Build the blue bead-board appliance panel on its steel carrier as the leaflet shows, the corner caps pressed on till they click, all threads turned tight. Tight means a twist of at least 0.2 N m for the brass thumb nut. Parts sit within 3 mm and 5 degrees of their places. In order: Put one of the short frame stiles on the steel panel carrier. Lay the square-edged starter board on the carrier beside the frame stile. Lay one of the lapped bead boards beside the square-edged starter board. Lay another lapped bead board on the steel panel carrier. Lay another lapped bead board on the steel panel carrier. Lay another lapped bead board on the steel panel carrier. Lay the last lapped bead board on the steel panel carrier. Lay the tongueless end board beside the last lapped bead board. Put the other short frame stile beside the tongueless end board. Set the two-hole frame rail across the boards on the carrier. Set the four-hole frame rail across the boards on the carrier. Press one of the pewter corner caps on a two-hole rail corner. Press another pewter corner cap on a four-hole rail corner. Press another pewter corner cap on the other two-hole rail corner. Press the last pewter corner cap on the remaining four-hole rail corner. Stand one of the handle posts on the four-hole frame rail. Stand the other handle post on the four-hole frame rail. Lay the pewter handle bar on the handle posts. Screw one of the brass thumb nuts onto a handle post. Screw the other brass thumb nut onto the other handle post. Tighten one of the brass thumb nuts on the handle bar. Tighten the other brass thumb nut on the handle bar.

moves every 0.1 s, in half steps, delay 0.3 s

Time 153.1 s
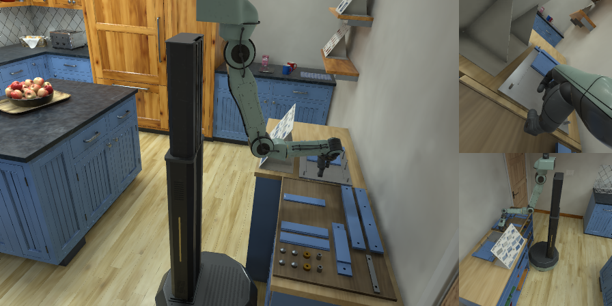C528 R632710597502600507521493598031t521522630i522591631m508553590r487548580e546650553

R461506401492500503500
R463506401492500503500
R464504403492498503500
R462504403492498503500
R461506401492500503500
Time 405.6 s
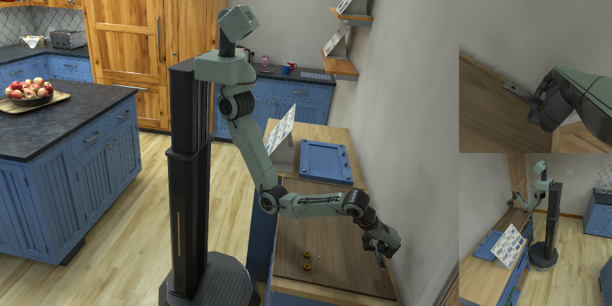C528 R648700454506599509598496480005t522538629i524570631m508554576r486551568e559687503

R518448594502494499500
R519470600500494500500
R519486607501494502500
R520496608503492501500
R522498608502492499500
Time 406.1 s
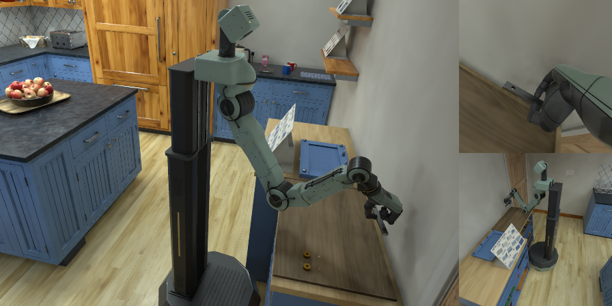C528 R652681478506599509599496485005t522538629i524570631m508554576r486552568e567684508

R521498606502492499500
R519498607501492502500
R519500607501492502500
R520498608502492499500
R521498606502492499500
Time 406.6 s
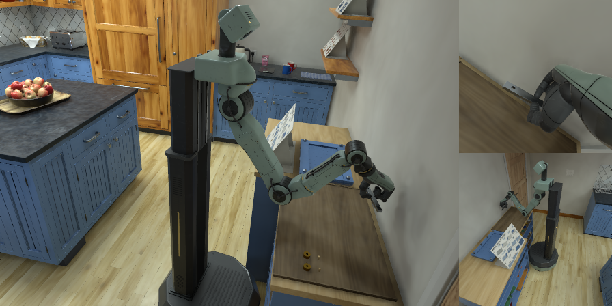C528 R658680508504599509600497491005t522538629i524570631m508554576r486552568e570687522

R519498607502492499500
R519498607502494499500
R519498607500494500500
R521498606500492500500
R522498608502492499500
